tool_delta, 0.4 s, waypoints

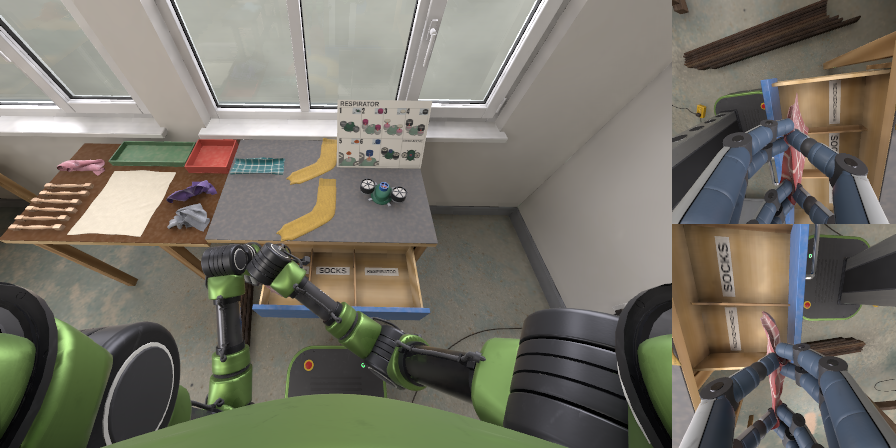R -157 737 265, 1 99 -10, 9 -10 -99, 0, tips 0 -12 144, 12 0 145, -12 1 145. L -243 737 270, -3 99 -10, 23 10 97, 0, tips 0 11 143, 12 2 145, -12 -1 145. Base. Head 0 57. Camera 1620, 0 84 54, 100 0 0

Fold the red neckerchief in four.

R498504522500501500500t500519491i500486493m500487493 L500493522500500501501t500483491i500513492m500512493 B500500500
